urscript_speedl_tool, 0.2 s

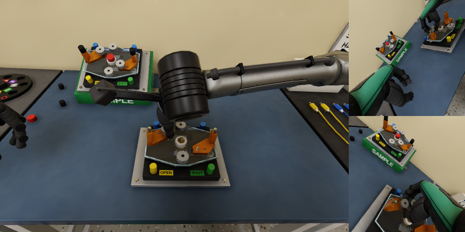R 1 301 275, 0 100 4, -1 -4 100, 21, tips 8 29 123, 24 68 125, 5 62 124, -10 43 56, -22 42 51. L -287 268 182, 0 100 0, -41 0 -91, 21, tips 15 -28 125, 24 -65 126, 6 -64 126, -10 -40 66, -22 -39 60. Base. Head -16 32. Camera 377, 4 69 73, 100 -6 0

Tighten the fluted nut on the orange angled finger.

speedl(in_tool([0.000, 0.000, 0.000, 0.00, 0.00, 0.00]), a=5) # right
rq_move(166) # right
set_thumb([0.023, -0.028, 0.003]) # right
set_index([0.000, 0.008, 0.000]) # right
set_middle([0.004, 0.034, 0.004]) # right
set_ring([0.000, -0.005, 0.020]) # right
set_little([-0.002, -0.004, 0.012]) # right
speedl(in_tool([0.000, 0.000, 0.000, 0.00, 0.00, 0.00]), a=5) # left
rq_move(198) # left
set_thumb([0.000, 0.000, 0.000]) # left
set_index([0.000, 0.000, 0.000]) # left
set_middle([0.000, 0.000, 0.000]) # left
set_ring([0.000, 0.000, 0.000]) # left
set_little([0.000, 0.000, 0.000]) # left
set_base([0.000, 0.000, 0.00])
set_head([0.00, 0.00])
